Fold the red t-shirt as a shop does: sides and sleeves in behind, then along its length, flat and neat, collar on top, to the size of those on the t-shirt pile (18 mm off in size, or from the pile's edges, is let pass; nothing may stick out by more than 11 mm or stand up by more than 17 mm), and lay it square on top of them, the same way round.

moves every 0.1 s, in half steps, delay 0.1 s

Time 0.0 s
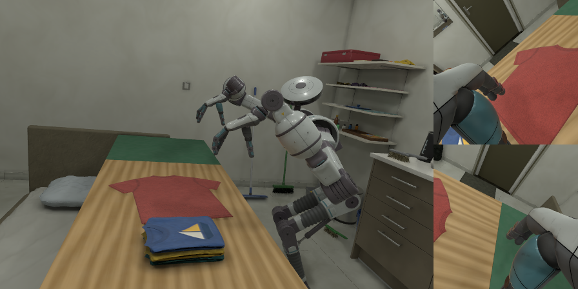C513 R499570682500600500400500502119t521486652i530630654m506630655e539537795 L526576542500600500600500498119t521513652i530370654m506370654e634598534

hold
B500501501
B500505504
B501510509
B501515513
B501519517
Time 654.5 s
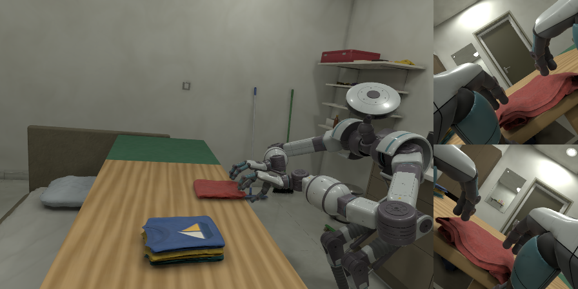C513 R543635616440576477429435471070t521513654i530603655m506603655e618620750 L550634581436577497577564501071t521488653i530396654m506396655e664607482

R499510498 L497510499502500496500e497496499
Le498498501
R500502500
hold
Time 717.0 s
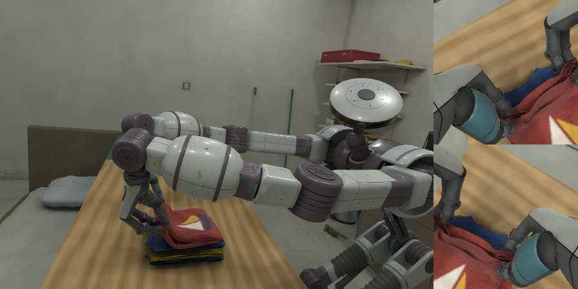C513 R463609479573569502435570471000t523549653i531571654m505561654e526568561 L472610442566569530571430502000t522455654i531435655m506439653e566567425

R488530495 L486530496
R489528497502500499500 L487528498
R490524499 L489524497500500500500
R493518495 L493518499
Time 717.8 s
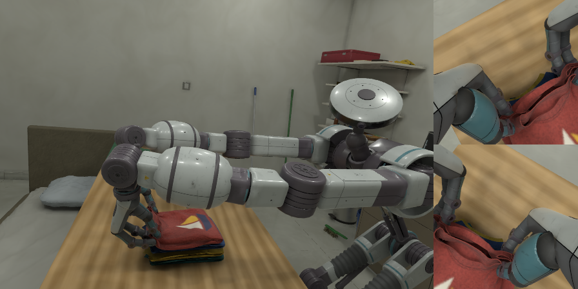C513 R459619478574568502436571471000t523549653i531571654m505561654e528571551 L467619441567568530571429502000t522455654i531435655m506439653e561569435

hold
hold
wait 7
R503494501 L503494501
R505488502 L505488502
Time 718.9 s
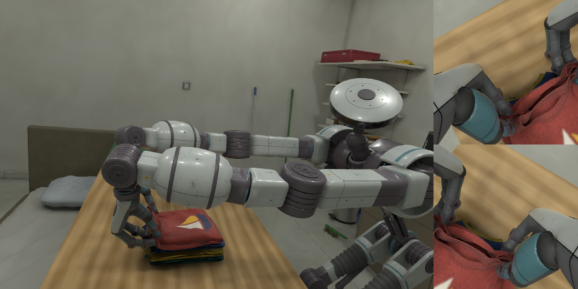C513 R459619478573568502435571471000t523549653i531571654m505561654e528571551 L467619441567568530571429502000t522455654i531435655m506439653e561569434

R508480502 L508480502
R513476502 L511476503
R514472504499500503500 L515472503
R516470505e490488540 L516470505501500502500e520486463
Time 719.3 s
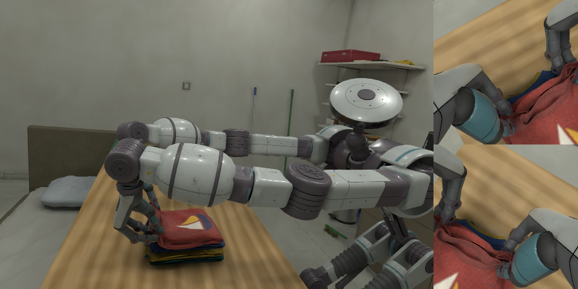C513 R461614479573568502435571471000t523549653i531571654m505561654e527570555 L469615441567568529571429502000t522455654i531435655m506439653e563569431

R519466505 L519466505
R522462506500500500500 L522460506
R526460509 L525460507501500502500
R527456510498500501500 L527458508
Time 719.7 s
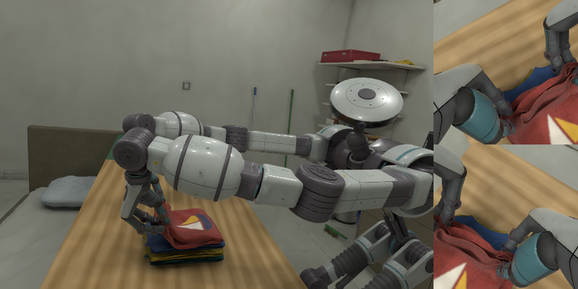C513 R465608480572569502434569471000t523549653i531571654m505561654e526568563 L473607443566569529572430502000t522455654i531435655m506439653e567566423

R529454511 L530456508499500503500
R531452510499500503500 L533454509
R535450510 L535450510
R538448511499500503500e499480542 L536448512501500502500e528478464
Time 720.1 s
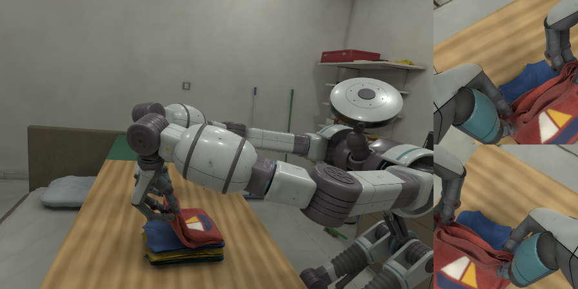C513 R471598482570571502433568471000t523549653i531571654m505561654e524566572 L479598444565570529573432503000t522455654i531435655m506439653e573564414

R539448512499500503500e498480540 L539446512500500504500
R540446514498500504500e499480542 L542446513498500505500
R542448513498500505500e500482541 L542448513498500505500
R542450513498500505500e501484538 L541450511498500505500
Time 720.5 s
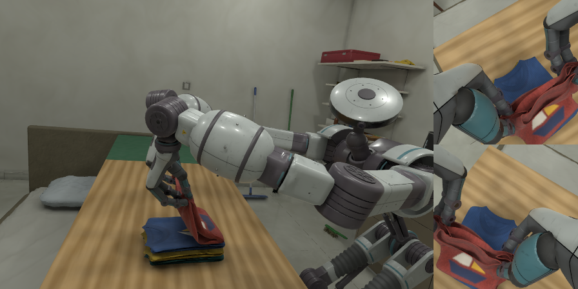C513 R479588485568573501430565470000t523549653i531571654m505561654e524563581 L487588447562573528576435503000t522455654i531435655m506439653e579560407

R544458512498500505500e503486542 L543458515499500507500
R542462513498500508500 L544464512500500509500
R545468514496500514500 L545468514498500513500
R546470516495500516500 L545470514498500517500
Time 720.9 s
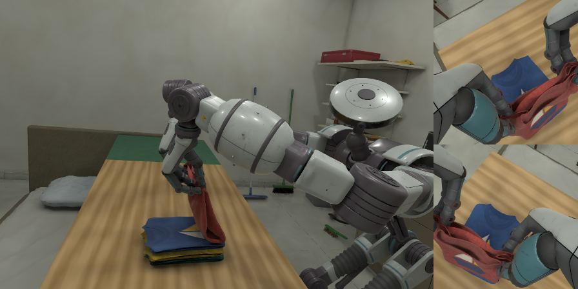C513 R487579487563578500426560469000t523549653i531571654m505561654e524559590 L496580450557577527580440504000t522455654i531435655m506439653e586557399

R547474517496500521500 L546474516496500521500
R546476516495500524500 L545478514497502523500
R544478512495500524500 L542480513495502524500e552496459
R542480513494502522500 L541480511497500523500
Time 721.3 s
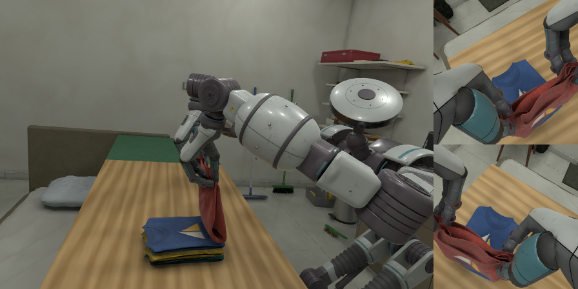C513 R496575490550587497418546468000t523549653i531571654m505561654e525558601 L505574453545586524588453505000t522454654i531435655m506439653e596557391

R539482512496502521500 L539482512497500523500
R536484512496500521500e510484538 L536482512496500521500
R533484509496498518500 L534486511496500521500i497526488
R531486510496500518500 L531486510496500518500
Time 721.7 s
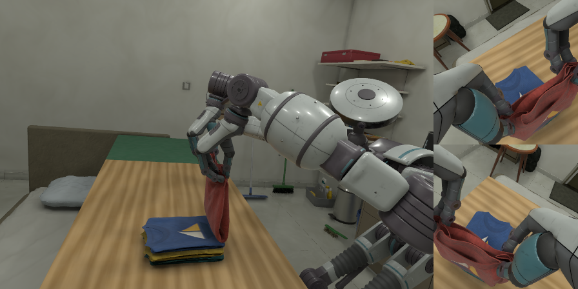C513 R504571493535593493411531467000t523549653i531571654m505561654e527556610 L512571455530593520594468507000t522454654i531434656m506439653e605556384

R528488509496500518500 L527488508498500517500
R526490509495500516500 L525490507497500515500
R520490507496500514500 L522492506497500515500
R519492505498500513500 L520494507498500513500
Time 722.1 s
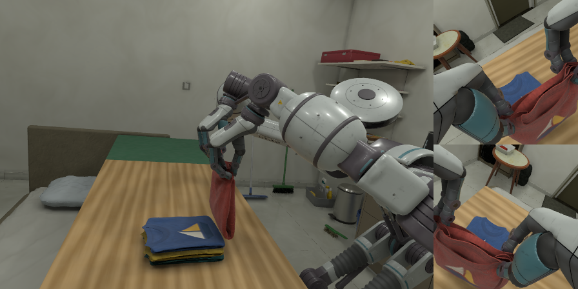C513 R509569494524597490408519466000t523549653i531571654m505561654e529554616 L517569457518597518598480507000t522454654i531434656m506439653e612557380

R516494505497500511500i498479491 L516494505499502510500
R514496504498500508500 L513496502499502507500
L505498502500500504500
L501500502
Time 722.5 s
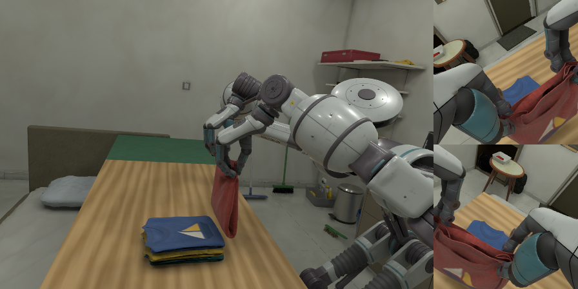C513 R511568495516598489407512466000t523549653i530572654m505561654e530554619 L520568457511598517599488507000t522454654i531434656m506439653e616557377

hold
hold
hold
L500500500498500501500
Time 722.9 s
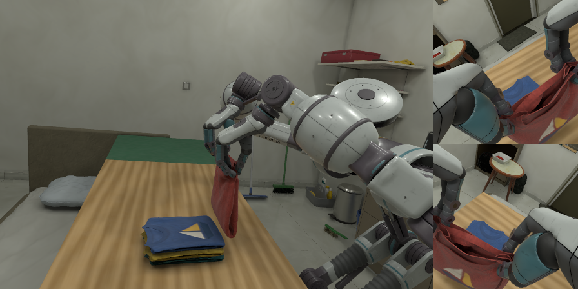C513 R511568495517598489407512466000t523549653i530572654m505561654e530554619 L519568458511598517599488507000t522454654i531434656m506439653e616558377

hold
hold
hold
hold
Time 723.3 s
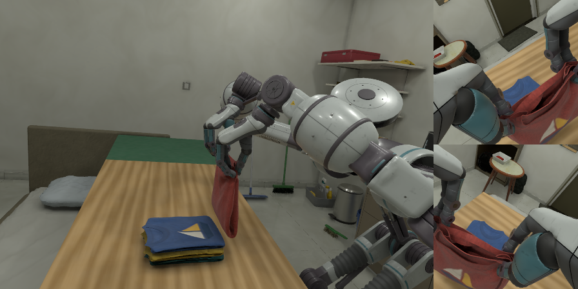C513 R511568495517598489407512466000t523549653i530572654m505561654e530554619 L519568457510598516599488507000t522454654i531434656m506439653e616558377

hold
hold
hold
R497504499 L497502499e503496498
R495508498 L496506498501500497500e502498499
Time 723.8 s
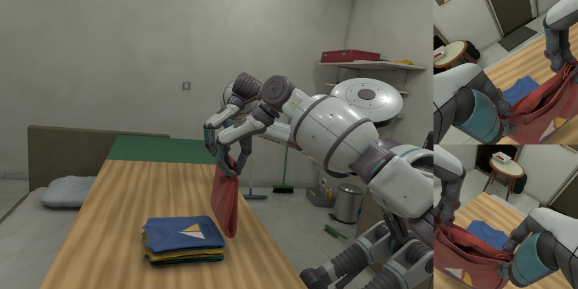C513 R511568495517598489407512466000t523549653i530572654m505561654e530554619 L519568457510598516599488507000t522454654i531434656m506439653e616557377

R492512498501500497500 L494512497e497502502
R489512497502500496500 L489514497501500497500e493502504
R488518495502500495500 L486518496502500495500
R485516495501500493500 L485516495502500492500
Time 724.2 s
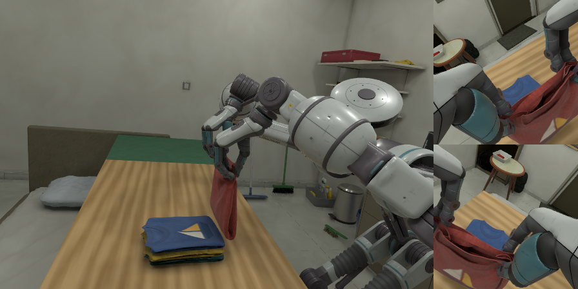C513 R510570495518598490407514466000t523549653i530572654m505561654e529555618 L518570457512598517599487507000t522454654i531434656m506439653e616558377

R484514495501500490500 L484516495501500490500
R481514495503500489500 L484514495501500490500
R481514495503500485500 L480512493503500485500
R478512494503500480500 L477510492504500479500
